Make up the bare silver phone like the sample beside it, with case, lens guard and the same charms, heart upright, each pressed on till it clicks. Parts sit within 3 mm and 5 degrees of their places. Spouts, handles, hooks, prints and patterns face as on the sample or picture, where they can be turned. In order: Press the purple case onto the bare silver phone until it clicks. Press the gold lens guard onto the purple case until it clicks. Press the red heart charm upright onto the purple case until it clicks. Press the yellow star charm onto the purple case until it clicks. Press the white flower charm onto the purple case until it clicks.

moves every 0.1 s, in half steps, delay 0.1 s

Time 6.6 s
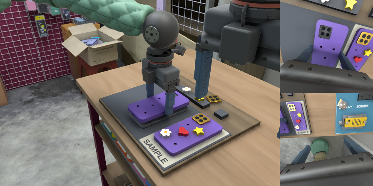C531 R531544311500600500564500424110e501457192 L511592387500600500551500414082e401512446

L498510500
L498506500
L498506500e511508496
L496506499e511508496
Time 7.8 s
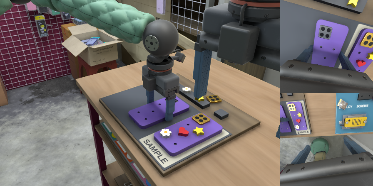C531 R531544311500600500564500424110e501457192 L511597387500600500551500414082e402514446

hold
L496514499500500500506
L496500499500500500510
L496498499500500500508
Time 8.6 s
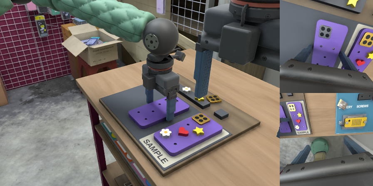C531 R531544311500600500564500424110e501457192 L511595387500600500551500414081e402514446

L532458512500508500500e525494482
L555458520500512500500e537498476
L572462527500516500500e552510468
L582474528500518500500e561520464
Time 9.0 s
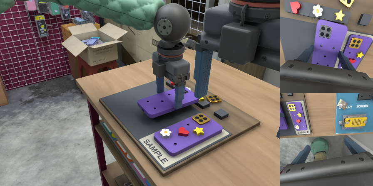C531 R531544311500600500564500424110e501457192 L520587390500600500545500411080e405512444

L582490528500518498500e563528462
L584496531500518498500e566532459
L580496530500518498500e567530455
L582496530500520498500e574534448
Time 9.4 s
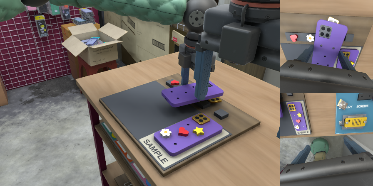C531 R531544312500600500564500424110e501457192 L538586396499600500533500406080e416515437

L578498528500518498500e572536446
L561506523500514498500
L540514515500510498500
L517510509
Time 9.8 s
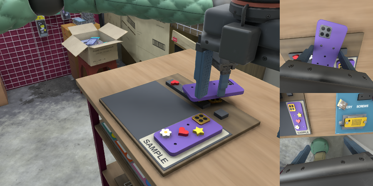C531 R531544311500600500564500424110e501457192 L553587401500600499522499402080e428520428

L503500505
hold
hold
hold
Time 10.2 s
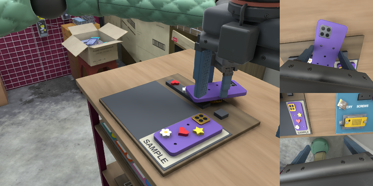C531 R531544312500600500564500424110e500456192 L555589402500600500520500402080e430522426

hold
L496496499
hold
hold
L496494501
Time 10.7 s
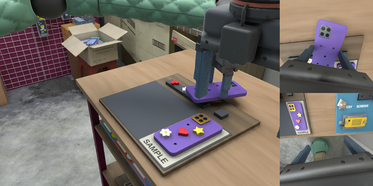C531 R531544311500600500564500424110e501457192 L555589402500600500520500402080e430522426

hold
hold
hold
L490490496500498500500
L481484495500496500500
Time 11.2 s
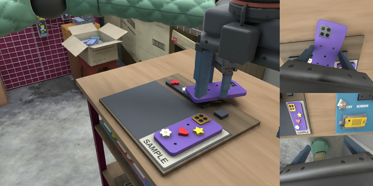C531 R531544311500600500564500424110e501457192 L554589402500600500521500402080e429522426

L463482490500494500500
L448484485500490500500e481488517
L435488479500486500500
L427490475500484500500
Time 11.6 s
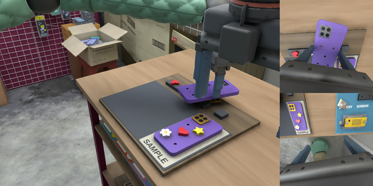C531 R531544312500600500564500424110e501457192 L546587399500600500526500404080e425519430

L421496474500484500500
L419496474500484500500e460492530
L420498472500484502500e463488524
L422500472498484502500e466492522
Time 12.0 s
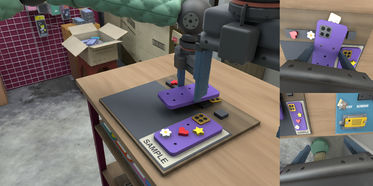C531 R531544312500600500564500424110e501457192 L531587394501600501537500407080e414515438

L425504475498484500500e468498523
L433506478500486500500e468498521
L441510480500488500500
L454514484500490502500
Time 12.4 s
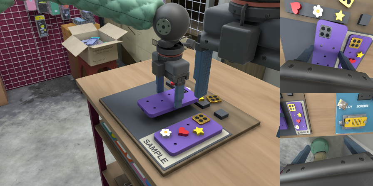C531 R531544311500600500564500424110e501457192 L516589389500600500547500412080e405511444

L469518491
L483518495500496500500
L492514499
L496510499
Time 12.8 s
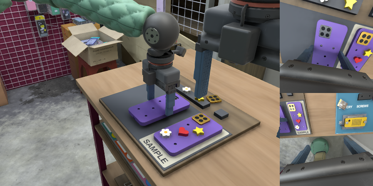C531 R531544311500600500564500424110e501457192 L511593387500600500551500414080e402512446

L496506499
L496504499
hold
hold
